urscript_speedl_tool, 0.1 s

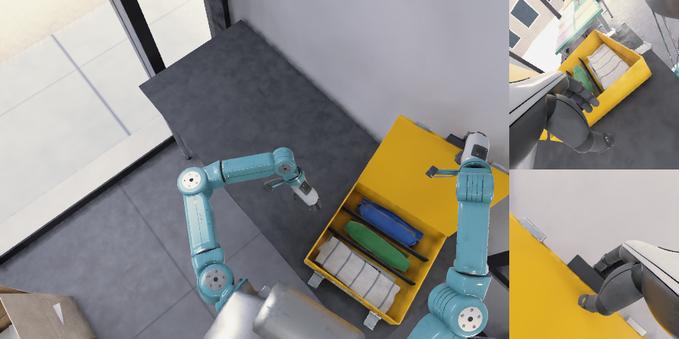R 529 886 419, 21 91 35, 47 -40 79, 25, tips 15 28 124, 21 69 125, 4 68 125. L 121 1175 363, 0 100 1, -80 0 60, 50, tips 15 -14 124, 21 -79 125, 4 -79 125. Base. Camera 1339, -4 92 39, 100 4 0

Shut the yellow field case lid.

speedl(in_tool([0.000, 0.000, 0.000, 0.00, 0.00, 0.00]), a=5) # right
rq_move(193) # right
set_thumb([0.000, 0.000, 0.000]) # right
set_index([0.000, -0.015, 0.003]) # right
set_middle([0.000, 0.000, 0.000]) # right
speedl(in_tool([0.000, 0.000, 0.000, 0.00, 0.00, 0.00]), a=5) # left
rq_move(124) # left
set_thumb([0.000, 0.000, 0.000]) # left
set_index([0.000, 0.000, 0.000]) # left
set_middle([0.000, 0.000, 0.000]) # left
set_base([-0.036, 0.000, 0.00])
